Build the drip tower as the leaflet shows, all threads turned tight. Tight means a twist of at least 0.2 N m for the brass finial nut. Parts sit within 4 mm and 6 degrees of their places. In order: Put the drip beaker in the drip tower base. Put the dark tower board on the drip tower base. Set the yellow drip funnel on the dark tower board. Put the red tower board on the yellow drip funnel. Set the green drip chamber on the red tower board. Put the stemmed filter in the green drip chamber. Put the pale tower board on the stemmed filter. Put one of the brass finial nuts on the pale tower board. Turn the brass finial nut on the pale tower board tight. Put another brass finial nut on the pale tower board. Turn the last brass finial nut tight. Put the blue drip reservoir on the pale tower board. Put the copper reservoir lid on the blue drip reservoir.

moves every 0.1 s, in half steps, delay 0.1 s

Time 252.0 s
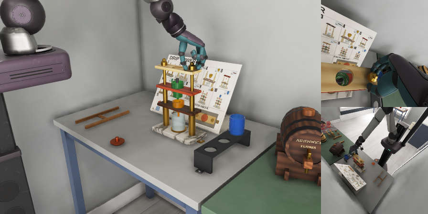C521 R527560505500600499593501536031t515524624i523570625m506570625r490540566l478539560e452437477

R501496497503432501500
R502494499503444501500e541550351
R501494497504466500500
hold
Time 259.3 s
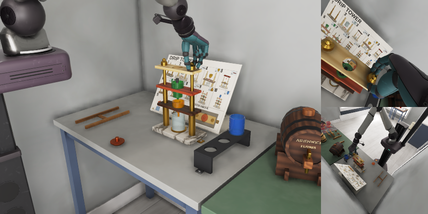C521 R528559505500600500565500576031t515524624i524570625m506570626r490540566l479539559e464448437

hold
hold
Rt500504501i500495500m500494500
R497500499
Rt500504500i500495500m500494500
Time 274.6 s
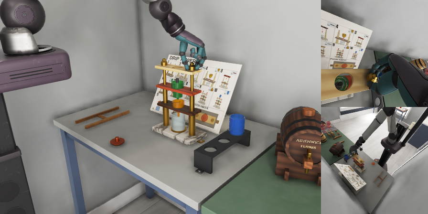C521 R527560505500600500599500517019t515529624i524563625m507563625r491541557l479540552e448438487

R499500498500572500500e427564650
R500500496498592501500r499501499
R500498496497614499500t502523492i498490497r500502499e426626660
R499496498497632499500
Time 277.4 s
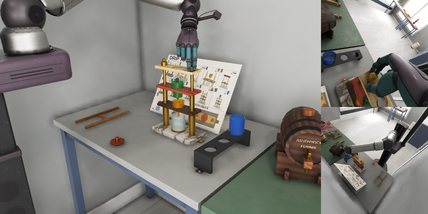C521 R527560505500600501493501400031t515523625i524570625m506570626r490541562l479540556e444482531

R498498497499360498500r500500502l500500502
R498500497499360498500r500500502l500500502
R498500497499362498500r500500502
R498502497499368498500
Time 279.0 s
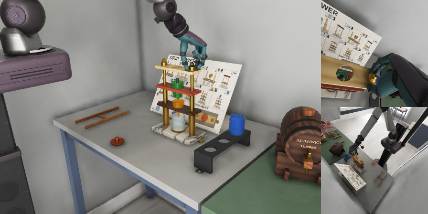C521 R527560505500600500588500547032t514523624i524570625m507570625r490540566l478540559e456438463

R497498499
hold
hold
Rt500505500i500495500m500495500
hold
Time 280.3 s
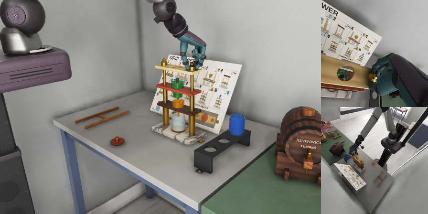C521 R527560505500600500589500546018t515531624i523563625m505563625r490540563l479540556e456438463

R500498500500522500500t503529488m500486494r500500497l500500498
R499500498500536500500t503528489i498486495m501488494r500500497l500500498
R499500498500550500500t503524491i498489496m501490495l500500498
R499500498500560500500t502521493i498490497m500491497r500501498l500501498
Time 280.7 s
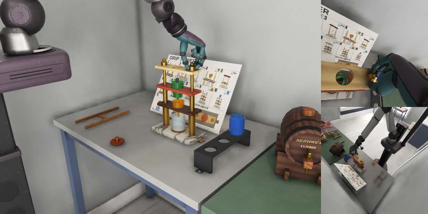C521 R527560505499600500595500533018t515530624i524562625m506563625r490540559l479541554e453437472

R499500498500566500500t503520493i498491497l500501498
R499498498499568498500t503519494m499491497r500501498
R499498498499570498500t503518494r499501499e427556650
R499500498497586499500t503520493r499501499l500500499
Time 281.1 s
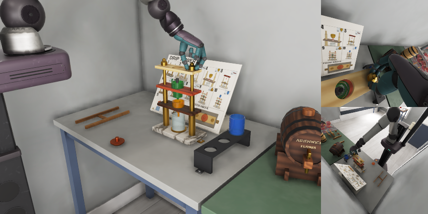C521 R527560505499600501600501495018t514530624i524563625m506563625r491541557l478542552e443440498

R500498496498608501500t503521493i498490497m500491496r499501499
R499496498497628499500t503523492i498489497m500490496r500502499
R499496498499638498500t503525491i498488496m500490495
R500498500499640498500
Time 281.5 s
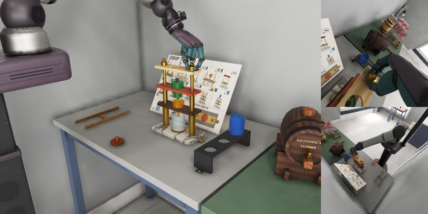C521 R527560505499600501577501436018t515529624i524563625m506563625r490543556l478542551e431457524

R499498498499640498500
R499498498498640501500i498489496
R499498498499640503500
R500498496501626502500
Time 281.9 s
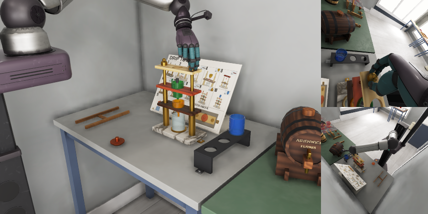C521 R527560505501600500505500400018t514530624i524563625m506564625r490543556l478542551e436478533

R500496496501604502500
R498496497501568502500
R498496497501536502500t505524492i497487496m499488495
hold
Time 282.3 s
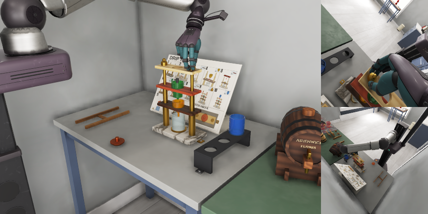C521 R527560505501600499450500413018t514530624i524563625m506564625r490543556l478542551e452486528

hold
Rt504523492m500489496
Rt503520493i498489496m500491496
R498498497501498502500t501509498i499495499m500496499
R499498498500494500500t500499500i500501500m500501500
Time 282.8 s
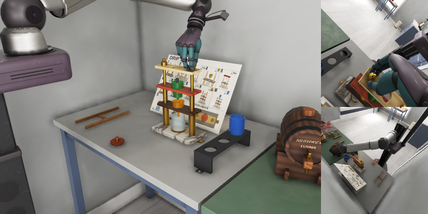C521 R527560505500600500448500415018t515530624i523563625m506563625r490543556l478542551e453486527

R499498498500492500500t500498500i500503500m500503500
R499498498500490500500t500496500i500504500m500505500
R499498498500474500500t500495500i500505500m500506500r500499502l500499501
R499498498500450500500m500504500r500498506l501498505
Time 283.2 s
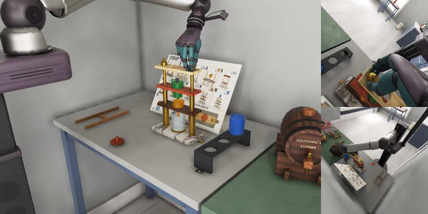C521 R527560505500600500451500413024t515527625i523566626m506566625r490543556l478542551e453486527

R499500498502416499500t500498500i500502500r500499504l500499504
R498498497500388500500r500497504l500499503
R498498497500370500500r500498504l500500502
R496498498499362498500m501500500
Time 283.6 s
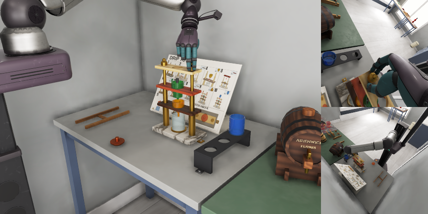C521 R527560505500600501491501400032t515523625i524570626m506570625r490541561l478540555e443480531

R498498497499360498500l501500502
R498500497499360498500r500500502
R500500496499364498500r500501501l500500502
R500500496500370500500r500501501l500500502
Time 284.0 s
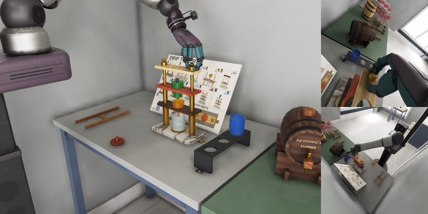C521 R527560505499600500567501425032t515523625i523570626m507570625r490539565l479540557e430464529

R498500497502384499500r500501501
R498500501502404499500
R498500504501420497500i501499500
R499500503502430499500
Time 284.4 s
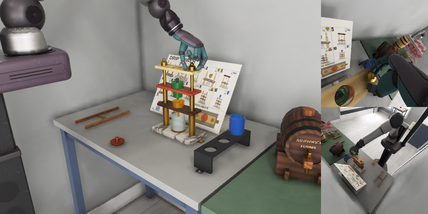C521 R527560504499600500599501486032t515523625i523570626m507570625r490540566l478540559e439444506

R497500499502434499500
R498500497503436501500t499500500i501500500
R498500497501438502500
R500498496501450502500
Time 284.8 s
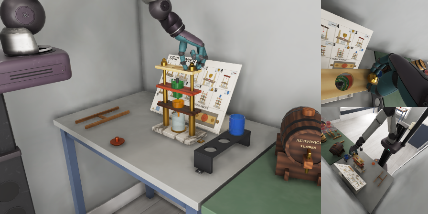C521 R527560505500600499596500527031t516524624i524569625m507570625r490540566l479540559e450437480

R501498497502470499500
hold
hold
R497498499i499500500
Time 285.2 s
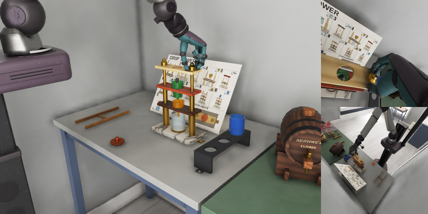C521 R527560505501600500588500548031t515524624i524570625m507570625r490540566l479540559e456438463

R499498498501500502500
hold
hold
hold
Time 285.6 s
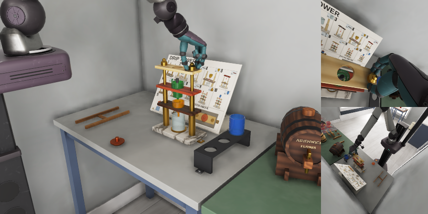C521 R527559505500600500588500548031t515524624i524570625m507570625r490540566l479540559e457439462

Rt500505500i500495500m500495500
R496498498
Rt500505500i500495500m500495500
Rt500499500i500495500m500495500
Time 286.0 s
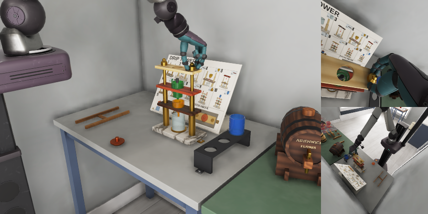C521 R527560505500600500588500548024t515527625i523566625m507566625r490540566l479540559e457439462

Rt501510497i500495498m499496498r500500499
Rt502524492i499489496m499490495r500500497l500500498
Rt504536485i497484494m499485493
R499498498t504535485i497484494m499485493r500500497l501500497
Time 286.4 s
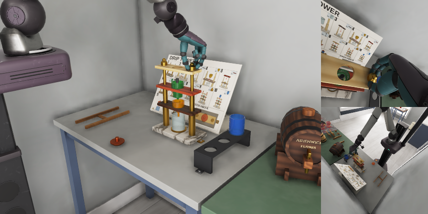C521 R527560505500600500588500548018t515530624i524563625m506563624r490540564l478540558e457439462

Rt504535484i497482493m499484492r500500497
R502498499500504500500t504534485m500484493r500500497l501501498
R502498499500508500500t504532486i498483494r500500497l500501498
R500498500500514500500t504530487i497484494m500486494r500500497l500500498
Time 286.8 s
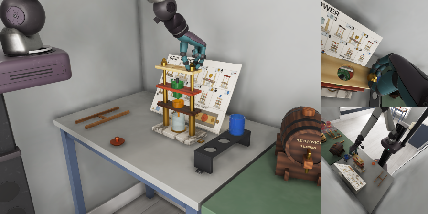C521 R527560505500600500588500547017t515531624i524563625m506563624r490540561l479540555e457439462

R499498498500524500500t503528489i497486496m499487495l500500498
R499500498500540500500t503526490i497488496m499489495r500501497l500501498
R499500498499554498500t503524491m500489496l500501498
R499500498499562498500t502522492i498488496m500490496l500501498
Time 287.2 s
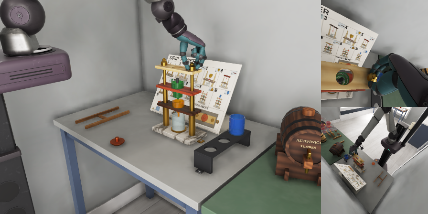C521 R527560505499600500595501532018t515530624i523563625m506563625r490541558l479541553e453437472

R499498498499566498500i499489496m500491496r499501499
R501498497500568500500t502521493
R501498497500572500500r499502499e430558651
R500500496498592501500t503523492m500490496e424588661
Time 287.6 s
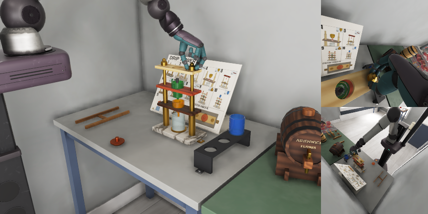C521 R527560505499600501600501494018t514530624i524563625m506563624r490542556l478542551e442441498

R501498497497616499500t504525491i497489496e427616662
R501496497497632499500t504526490i497488496m500489496
R501496497496640498500t504527490
R501496497499640498500i498487496m499488495
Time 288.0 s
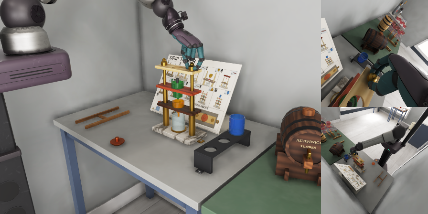C521 R527560505499600501574501433018t514530624i524563625m507564625r490543556l478542551e431457524

R501498497499640498500
R500498496500640500500t504526490
R500498496501636502500t504524491i498488496m500488495
R500498496501618502500t504523492m500489496
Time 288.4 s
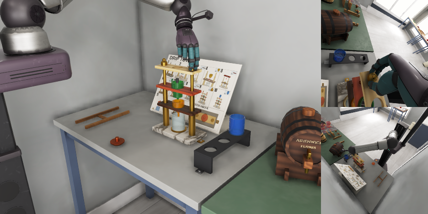C521 R527560505501600500500500400018t514531624i524563625m506564625r490543556l478542551e438477533

R500496496502594503500t504522492
R500496496502558503500t504521493
Ri497489496m499490496
R498498497501508502500t503520493
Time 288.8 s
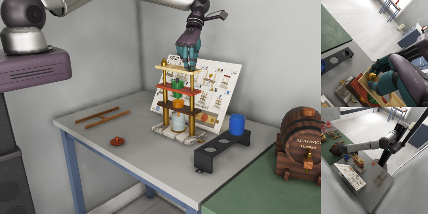C521 R527560505500600500451500413018t515530624i524563625m507564625r490543556l478542551e452484527

R498498497
hold
Rt502516495i499491497m500493497
R498496497500498500500t501506499i500497499m500498499
R498496497500494500500t500499500i500501500m500501500
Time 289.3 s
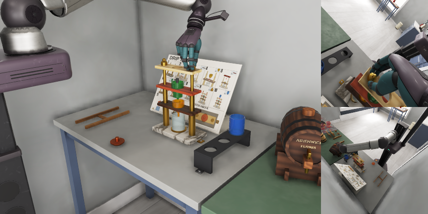C521 R527560505500600500449500414018t515530624i523563625m506563625r490543556l478542551e454484526

R498498497500490500500t500497500i500503500m500503500
R499498498500486500500t500496500i500505500m500505500
R499498498500468500500t500495500i500506500m500506500r500498504l500498504
R499498498500442500500t500497500i500503500m500503500r500499504l500499503
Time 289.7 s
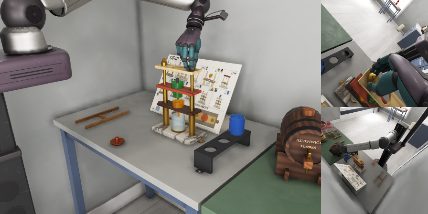C521 R527559505500600500454500411025t515526624i524567625m506567625r490543556l478542551e452484527

R499498498502408499500r500498507l501498506
R498498497502384499500r500500504l501499504
R496498498499368498500r500500503l501499504
R498498497499362498500r500500502
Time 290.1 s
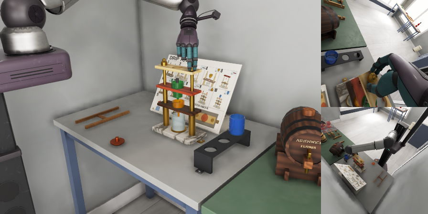C521 R527559505500600501498501400031t515523624i524570625m506570625r490541562l478539557e442477531

R499500498499358498500r500500502l500500502
R498500497499360498500
R498500497499366498500r500499501
R498500497499376498500r500499501
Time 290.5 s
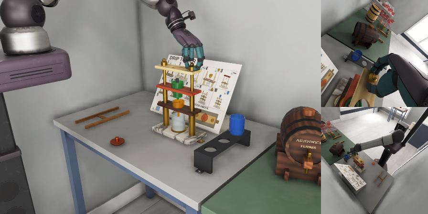C521 R527560505499600500572501430031t515523624i524570625m506570625r490541565l478539559e431461527

R499498498502392499500
R499498498502410499500
R500498500502424499500
R500498500502432499500
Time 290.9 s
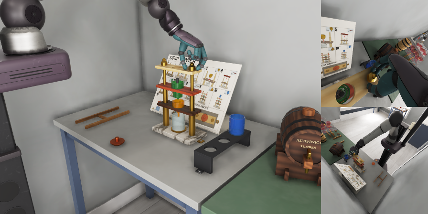C521 R527560504499600500600501490031t515523624i523570625m506570625r490540566l478539560e440443504

R499498498502434499500
R499498498502436499500
R499498498502438499500t499501500
R501496497502454499500i501500501
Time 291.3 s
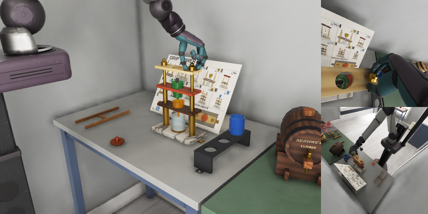C521 R527560505500600499595501530031t516524624i523570625m506570625r490540566l478539560e451437478

hold
hold
Rt500499500i499500499
hold
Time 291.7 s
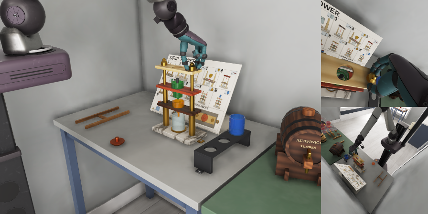C521 R527559505500600499587500549030t515524624i524570626m506570625r490540566l478539560e457438462

Rt500502500i500496500m500498500
Rt500505500i500496500m500495500
Ri500495500
Rt500505500i500495500m500495500
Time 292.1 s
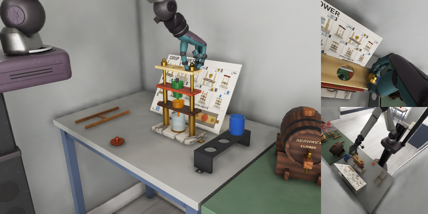C521 R527559505500600500587500549026t515526624i524567626m506568625r490540566l478539560e457438462

Rt500502500i500499500m500499500
Rt502516495i499493498m500494497r500500499l501500498
Rt503529488i498487495m500488494r500500497
Rt504534485i498484494m500486493l501500497
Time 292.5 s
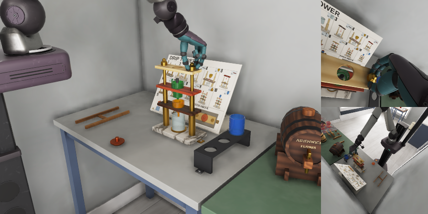C521 R527560505500600500587500549019t515529624i524564625m506563624r490540565l479539559e457438462

R499498498500504500500i497484494m499486494r500500497
R500498500500508500500t504533485i497482493m499484493r500500497l501501497
R500498500500514500500t504532486i497483494m499485494
R499500498500528500500t504531487i498484494m500486494r500500497l500500498
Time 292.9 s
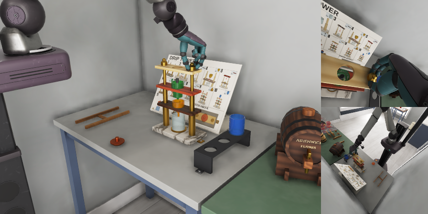C521 R527560505500600500589500546017t515531624i524563625m505563624r490540561l479540555e456438463

R499500498500544500500t504529488i497486495m500488495r500501497l500500498
R499500498500558500500t503526490i497487496m500489496l500500498
R499500498500564500500t503524491i497488496m500490496r500501498l500501498
R499498498500568500500t503523492i498488496m500491496r500501498
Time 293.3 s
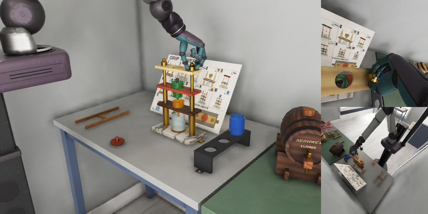C521 R527560505500600500598500522018t515530624i524563625m506563624r490541558l479540553e451437479

R499498498500568500500t503522492i498489496l500501499
R499498498497576499500t502521493m500491497r500501499l500501499e427562650
R501498497497598499500r500501499
R501498497497620499500t503524491i498488496m500490496
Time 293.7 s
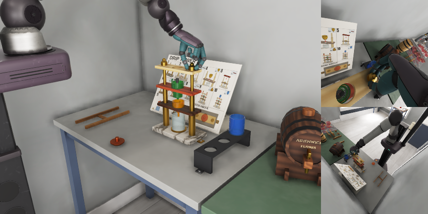C521 R527560505499600501598501480018t515530624i523563625m506563625r490542557l478541551e439443505

R501496497499634498500e459626630
R499496498499638498500
R501496497499640498500t503526490i498487496m500489495r499501500
R501498497498642501500
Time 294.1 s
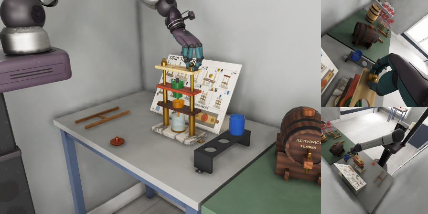C521 R527560505500600501556501417018t514530624i523563625m506563625r490542556l478541551e431462528

R501498497498642501500t504526490
R500498496501636502500
R498498497501616502500t505525491
R498496497501588502500
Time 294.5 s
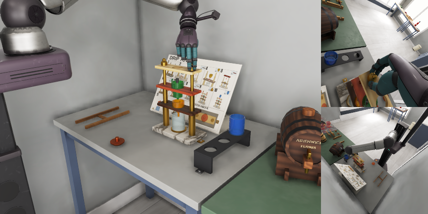C521 R527560505501600500478500403018t513531624i524563625m506564625r489543556l478541551e444479530

R498496497501552502500
Rt504519494i498490497m499491497r500500499
Rt504516495i499491497m499493497
Rt504518494m500492497
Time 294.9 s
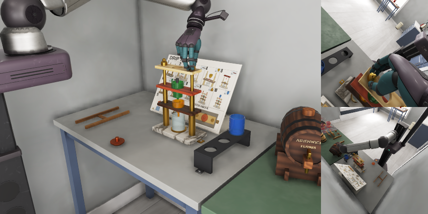C521 R527560505500600500449500414018t514530624i524564625m506563625r490543556l478541551e453483526

Rt504520493i498489496m500491496
Rt504524492i498488496m500489496
Rt505526490i497487495m499488495
Ri498486495
R500494496
hold
